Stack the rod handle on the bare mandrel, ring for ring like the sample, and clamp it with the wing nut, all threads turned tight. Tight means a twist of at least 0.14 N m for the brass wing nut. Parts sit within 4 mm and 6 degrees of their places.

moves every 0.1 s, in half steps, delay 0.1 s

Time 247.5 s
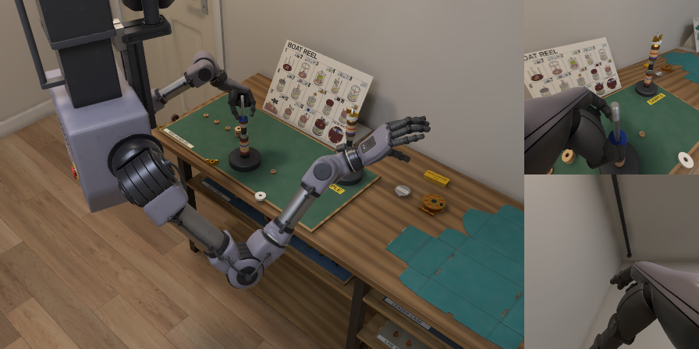C541 R588722532598518508519402499096t515488623i526605624m505606625r484606622l460602603e481779482 L478791660517587455416488446022t515479624i523428626m505457574r489460566l473462559e379775637

L491498518t500504500i500496500
L482494537t500504500
L476488553i500498500
L472494568
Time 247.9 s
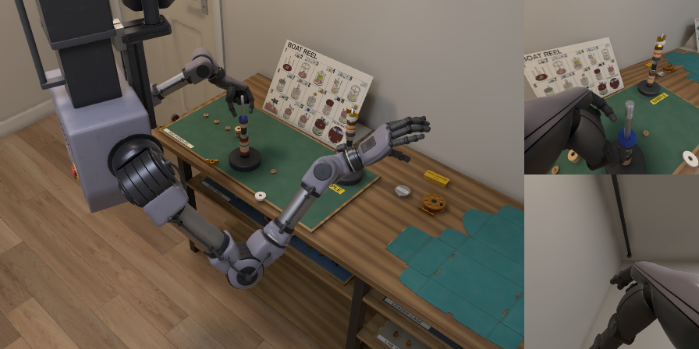C541 R588722532598518508519402500096t515488623i526605624m505606625r484606622l460602603e481779482 L475790666517587455416488447027t515483624i523424626m505457574r489460566l473462559e376771640

L473508577
L474532579499500498500
L476556578498502497500
L480574573499502496500
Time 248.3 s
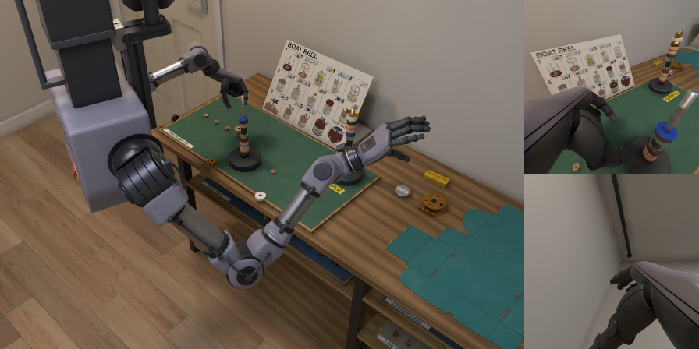C541 R588722532598518508519402499096t515488623i526605624m505606625r484606622l460602603e481779482 L470794682517587454416488447028t515484624i523424626m505457574r489460566l473462559e372763648

L483582566501500494500
L486584556502500496500
L487582551504498495500
L490572541
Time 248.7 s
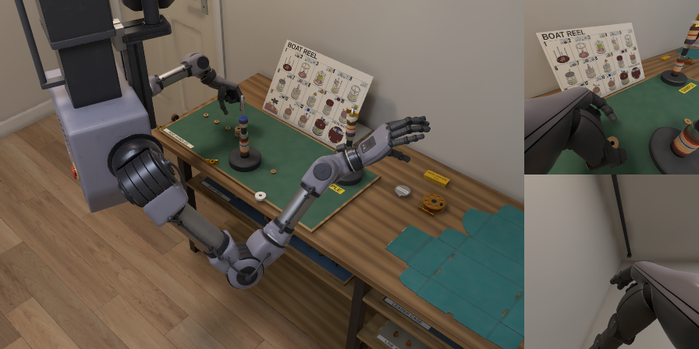C541 R588722532598518508519402499096t515488623i526605624m505606625r484606622l460602603e481779482 L466811696520586453415491448028t515484624i523424626m505457574r489460566l473462559e379764647

L490558534504498499500
L494540523504498499500
L498524514
L498514504
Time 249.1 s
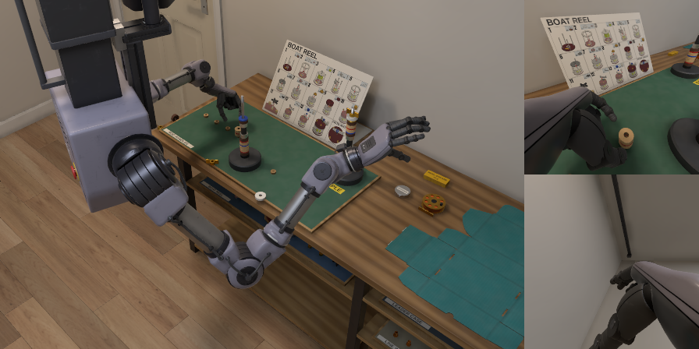C541 R588722532598518508519402499096t515488623i526605624m505606625r484606622l460602603e481779482 L465822702522587455416494447028t515484624i523424626m505457574r489460566l473462559e386765647

hold
hold
hold
L506500498
L511502495502500499500
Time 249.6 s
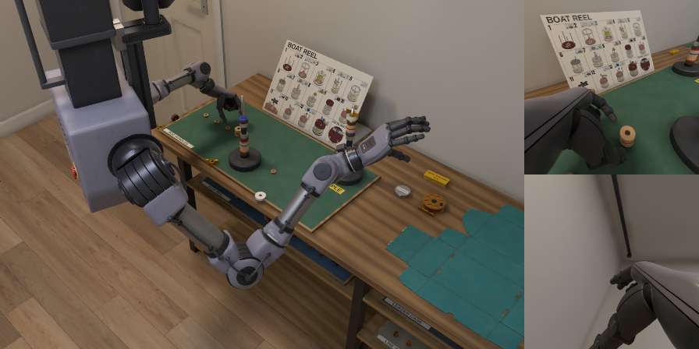C541 R588722532598518508519402499096t515488623i526605624m505606625r484606622l460602603e481779482 L464824703522587456416494446028t515484624i523424626m505457574r489460566l473462559e387765647

L521510488
L526518482
L525526483
L515530490
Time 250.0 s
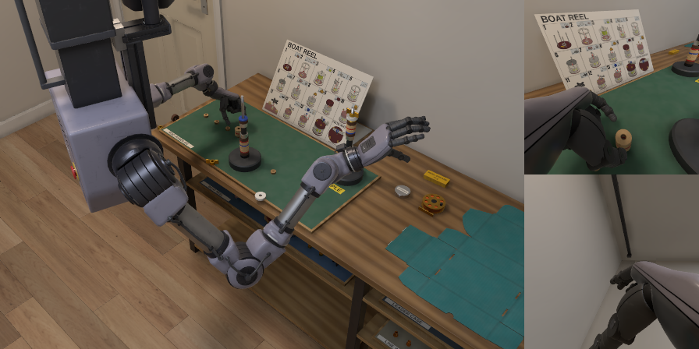C541 R588722532598518508519402499096t515488623i526605624m505606625r484606622l460602603e481779482 L468826700523587456416495446028t515484624i523424626m505457574r489460566l473462559e390767645

L508530494
L503524498t500497500i500502500
L502516499
L500510500t500492499i499507499m500500499r500500499l500500499
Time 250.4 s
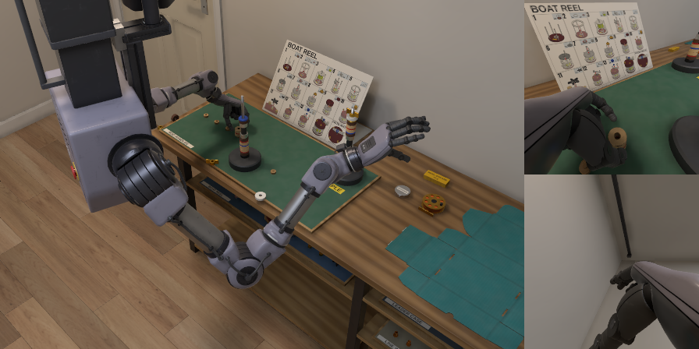C541 R588722532598518508519402499096t515488623i526605624m505606625r484606622l460602603e481779482 L471832699522587456416495446028t515483624i523424626m505457574r489460566l473462559e394768643

Lt500499500i500501500m500499500r500500501l500500501
Lm500500501r500500501l500500501
Lt500501500i500500501m500500501
Lt500496500i500504500
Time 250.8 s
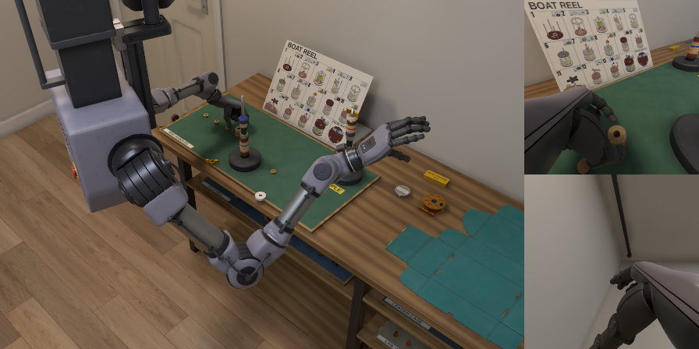C541 R588722532598518508519402499096t515488623i526605624m505606625r484606622l460602603e481779482 L471833699523587456416495446023t515479624i523427625m505456574r489460566l473462560e395768643

Li500505500
Lt500496500i500506500
Lt500496500i500505500
Lt500496500i500505500
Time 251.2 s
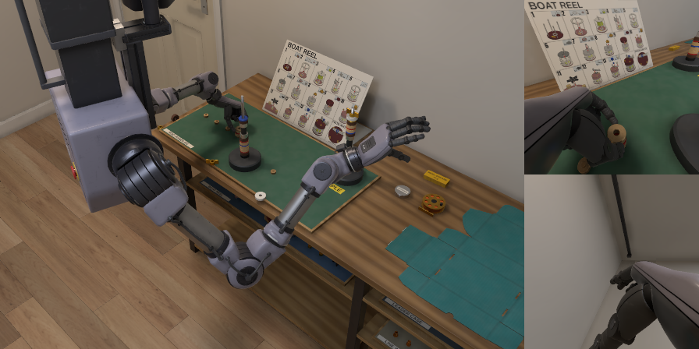C541 R588722532598518508519402499096t515488623i526605624m505606625r484606622l460602603e481779482 L471833699522587456416495446016t515475624i522433626m505456575r489460566l473462560e395768643

Lt500499500i500503499
Lt500494499i499508498m500500498r500500498l500500499
Lt501488497i499513496m500500497r500500497l500500497
Lt502486496i499513496m500500497r500500497
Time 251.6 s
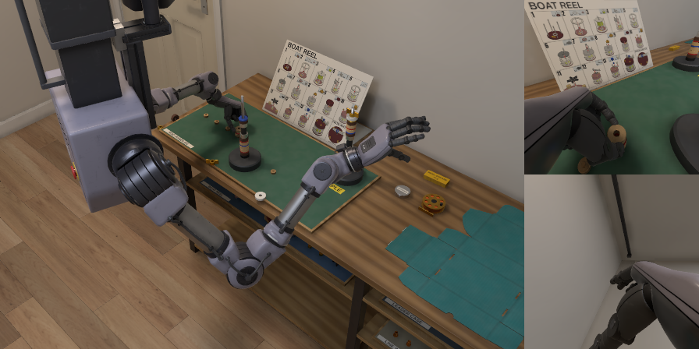C541 R588722532598518508519402499096t515488623i526605624m505606625r484606622l460602603e481779482 L471833699522587456416495446014t514475625i522435626m505456573r489460565l473462559e395768643

Lt502484496i499514496m500500497r500500497l500500498
Lm500500497r500500497l500500498
Lm500500497r500500497l500500498
Li499515495m500500497r500500497l500500498
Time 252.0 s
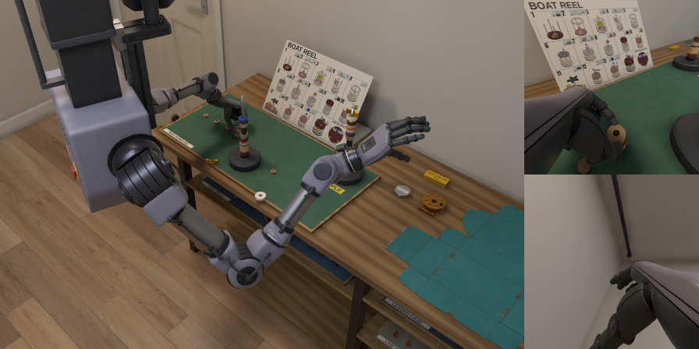C541 R588722532598518508519402499096t515488623i526605624m505606625r484606622l460602603e481779482 L471833699522587456416495446012t514473624i522435626m505456569r489460561l473462556e395768643

hold
L500498500t504486496m500500497r500499497l500499498
L498488501500498500500
L497474502m500500497r500499498l500499498
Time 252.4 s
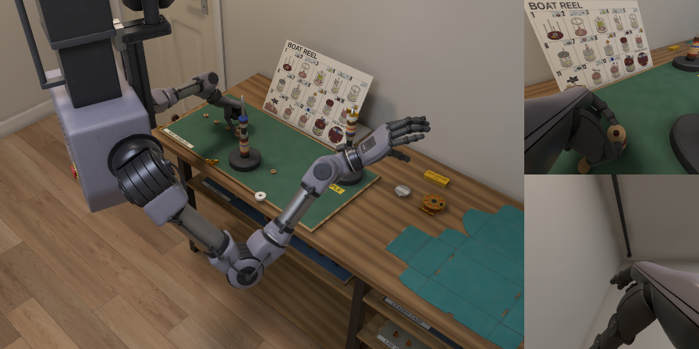C541 R588722532598518508519402499096t515488623i526605624m505606625r484606622l460602603e481779482 L471833699522587456416495446012t513474624i522435626m505456567r488459558l473462554e395768643

L497450500
L500428493m500499498r500499499l500499498
L503406483499502498500
L503398473497502500500
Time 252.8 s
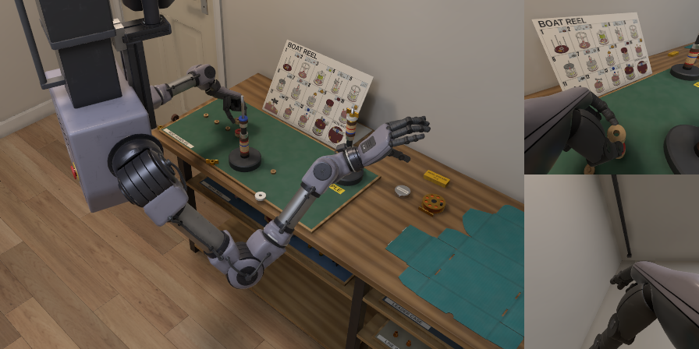C541 R588722532598518508519402499096t515488623i526605624m505606625r484606622l460602603e481779482 L470820698523587457416495446013t514474624i522435626m505456563r488458556l472460551e388768644

L504394463497502500500
L505394458497502500500
L504396453
L506396452498502501500
